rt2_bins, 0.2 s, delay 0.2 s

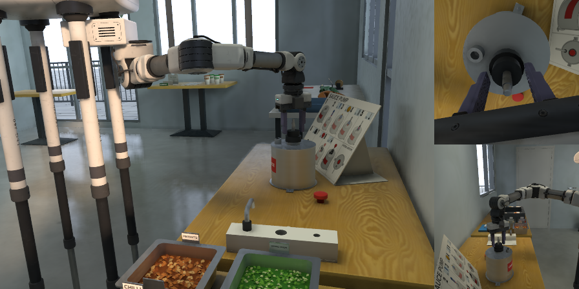R 770 -78 192, 0 0 -100, 97 26 1, 52. Base. Camera 519 -1324 467, -1 97 -25, 100 0 -5

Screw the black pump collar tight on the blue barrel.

0 128 128 127 126 126 210 134 128 128 128
